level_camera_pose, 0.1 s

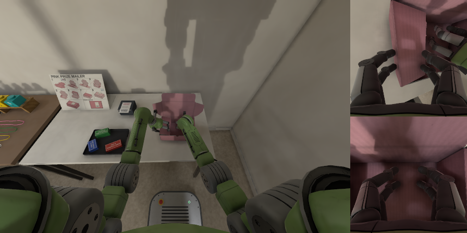R 64 765 512, 2 86 51, 100 -1 -2, 40, tips 18 -28 146, 18 28 147, -18 27 146, -18 -27 146. L -85 714 453, 36 90 23, 93 -34 -11, 55, tips 18 35 147, 18 -36 146, -18 -36 146, -18 36 146. Base. Head 0 52. Camera 792, 0 79 62, 100 0 0
R516691378502586551600499498040t500500500i500500500m500500500r500500500 L479679363536590523593466489055t500500500i500500500m500500500r500500500 B500500500 E500500

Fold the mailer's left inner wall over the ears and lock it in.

R516697377503586551600498498039m500505502r500474503 L479680364536591522593466489053i500502500r500498499
